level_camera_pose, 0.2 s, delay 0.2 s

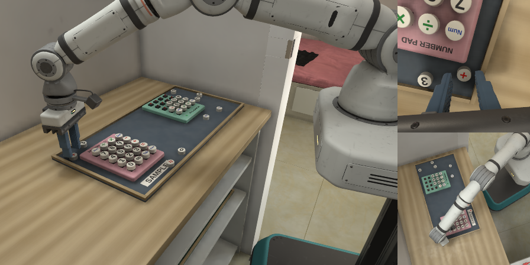R -302 445 648, 1 100 0, -18 0 -98, 30. Base. Camera 482, 2 51 86, 100 -4 0
R424611412501600500482500402030 B500500500

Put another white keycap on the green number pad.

R424614412
